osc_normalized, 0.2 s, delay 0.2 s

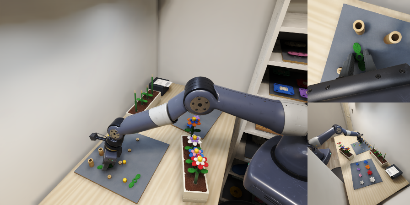R 628 452 24, 22 31 -93, 82 -57 1, 25. Base. Camera 86 654 733, 60 -56 -57, -68 -73 -1

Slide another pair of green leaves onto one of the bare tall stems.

[-0.002, 0.002, -0.002, 0.002, -0.002, 0.001, 0.63, 0.000, 0.000, 0.000]
